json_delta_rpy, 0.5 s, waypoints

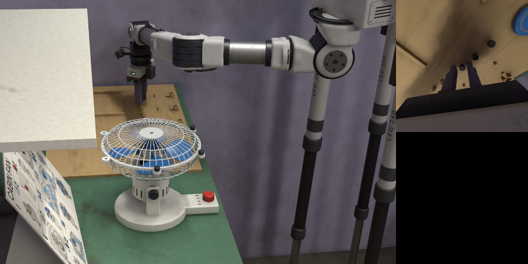R 519 -544 36, 0 1 -100, -77 -63 0, 24. Base. Camera 1358 1205 930, -46 -76 -46, -87 50 4

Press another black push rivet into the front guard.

{"arm": {"position": {"x": -0.2, "y": 0.1, "z": -0.1}, "rotation": {"roll": 0.0, "pitch": 0.2, "yaw": 0.3}, "grip": 0.00}, "base": {"forward": -0.2, "left": 0.3, "turn_left": 0.0}}
